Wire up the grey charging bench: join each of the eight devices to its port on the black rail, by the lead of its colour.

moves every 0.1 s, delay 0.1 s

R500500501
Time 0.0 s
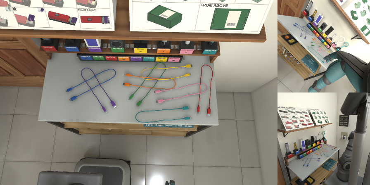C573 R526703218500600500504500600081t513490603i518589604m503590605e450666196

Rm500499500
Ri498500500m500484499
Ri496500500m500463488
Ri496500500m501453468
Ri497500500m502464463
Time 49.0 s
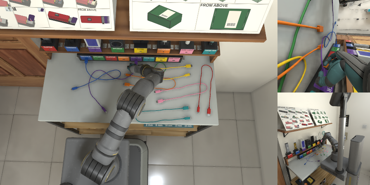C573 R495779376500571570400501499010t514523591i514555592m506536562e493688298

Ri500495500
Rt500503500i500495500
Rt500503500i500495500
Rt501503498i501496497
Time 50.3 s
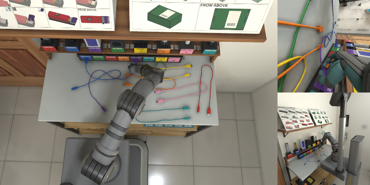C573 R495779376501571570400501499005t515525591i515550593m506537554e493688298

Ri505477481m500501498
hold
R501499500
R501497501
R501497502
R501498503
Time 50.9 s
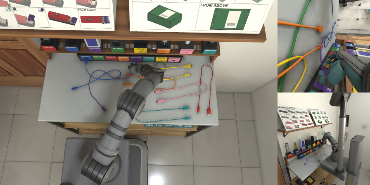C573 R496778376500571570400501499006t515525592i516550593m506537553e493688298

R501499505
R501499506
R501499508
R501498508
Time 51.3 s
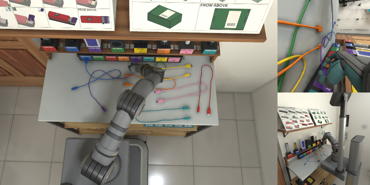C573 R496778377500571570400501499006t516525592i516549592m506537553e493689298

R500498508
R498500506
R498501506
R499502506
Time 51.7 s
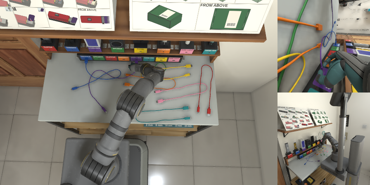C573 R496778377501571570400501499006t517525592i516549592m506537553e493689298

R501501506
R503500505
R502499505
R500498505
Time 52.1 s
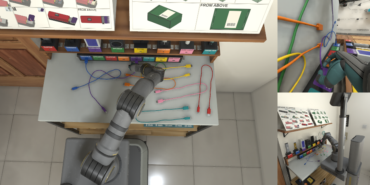C573 R496778378500571570400501499006t516525592i516549592m506537553e493689298

Rt501525482i505478483
R499500505
hold
hold
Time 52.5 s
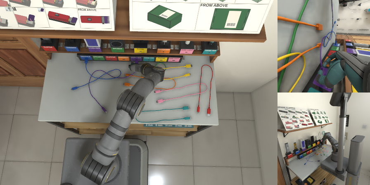C573 R496778378501571570400502499006t516525592i515549592m506537553e493689298

R498500508
R496499511
R495499511
R494500511
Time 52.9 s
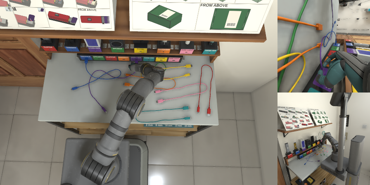C573 R496778378501571570400502499006t518525592i515549592m506537553e493689299

R497502509
R500502507
R502501505
R503500505
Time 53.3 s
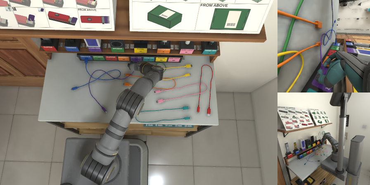C573 R495778379500571570400501499006t518525591i515550592m506537553e493690299

R502499505
R500499505
hold
R500500505
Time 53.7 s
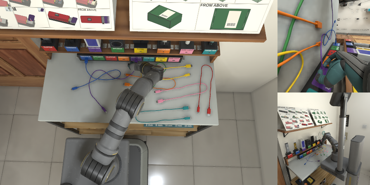C573 R495778379500571570400501499006t519525591i515550592m506537553e492690299

R500501505
hold
hold
R501500502
R501499500t499524484i505477482
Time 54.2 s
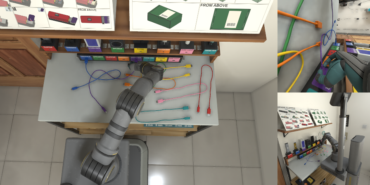C573 R495778379500571570400501499006t518525591i515550592m506537553e493690299

hold
hold
R500500500
hold
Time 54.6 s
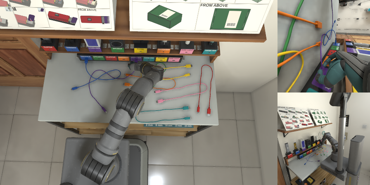C573 R495778379500571570400501499006t518525592i515550592m506537553e493689299

hold
Rt499514493i502487492
Rt501500500i500499500
Rt500499500i499501500
Rt500498500i499502500
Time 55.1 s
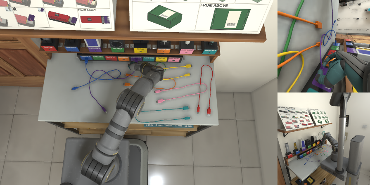C573 R495778379500571570400501499007t519524592i516550593m506537553e493689299

Rt500498500i500502500
Rt500497500i500503500
Rt498493500i499508499m500499503
Rt497495499i499508499m500500505
Rt497497499i499506499m500500505
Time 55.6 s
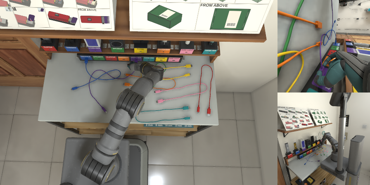C573 R495778379500571570400501499015t518519592i515556592m506537555e493689299

Rt497500499m500500505
R500494494i499501500m500500504
R500486483t499501500m500500503
R500481477497504503500
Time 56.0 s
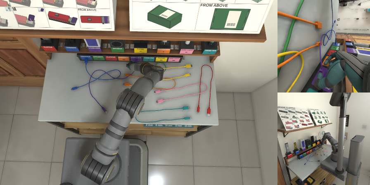C573 R495777378500571570400501499018t514518591i514560591m506537561e493686297

R500483480491509509500
R501488485487514513500
R501491489485516515500
R501492490484517516500m500500501
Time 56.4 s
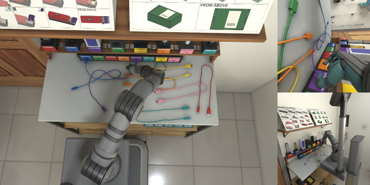C573 R495771370500579561401491513018t514518591i514560592m506537562e492679294

R501492490484517516500
R501493490484517516500
R501493490485517516500
R501494491485517516500
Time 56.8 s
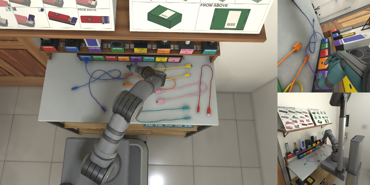C573 R495769366495590544411476538018t514518591i514560592m506537563e491676293

R501495491485517516500
R502495491485517516500
R502496490485517517500
R502496490485517517500
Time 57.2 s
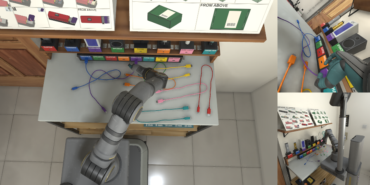C573 R496767362483595528428469562018t514518591i514560592m506537563e491675291

R502496490486517517500
R501497490486517517500
R501498489486517517500
R501499489485516517500
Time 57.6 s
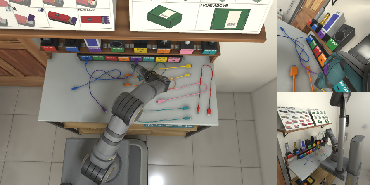C573 R496766357467593516452469582018t514518591i514560592m506537563e492674290

R502500489486516517500
R502503489486517517500
R502506490486517517500
R501509492486516517500
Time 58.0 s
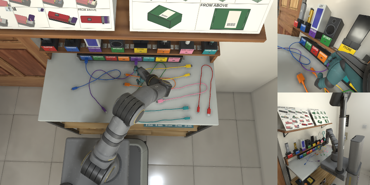C573 R496766353449586508478478595018t514518591i514560592m506537563e493674289

R501512493486516518500
R501513495487515517500
R501513496488514515500
R500514497491511511500
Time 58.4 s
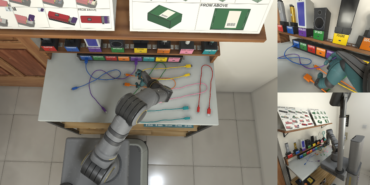C573 R496770350432573506501493600018t514518591i514560592m506537563e495677291

R500517496
R500515497498502502500
hold
R500503500500500500500
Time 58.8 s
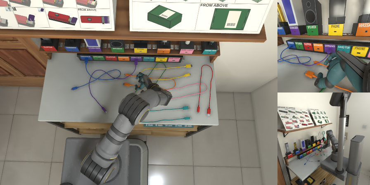C573 R495776349427568506509501600018t514518591i514560592m506537563e497681292

R500500500
hold
R499500500
R493503500500501499500
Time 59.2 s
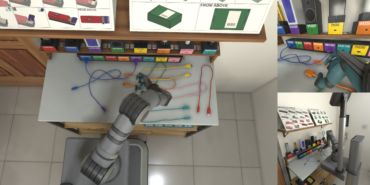C573 R495776349427568507509500600018t514518591i514560592m506537563e497681292

R485507501500502499500e499497499
R478511501500503498500
R477514501500504498500
R480516500500503498500
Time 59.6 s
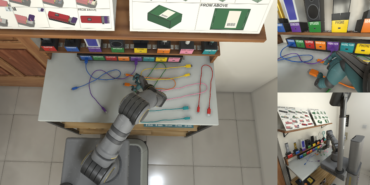C573 R489780349429570509513500599018t514518591i514560592m506537563e496680292

R485516500500502498500
R491515500
R495512501
R498507501
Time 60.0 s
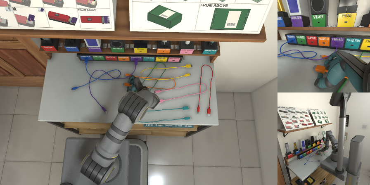C573 R484786349430571510515500599018t514518591i514560591m506537562e496683294

hold
Rt499500500m499500500
hold
hold
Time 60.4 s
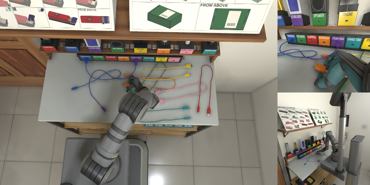C573 R484786349430571511514499599017t515518590i514560591m505537562e496683294

Rm500499501
R500502500499500497500t499505500i500496501
R500501501498500492500
R499500501498500490500t500505500i501496501
Ri501495500
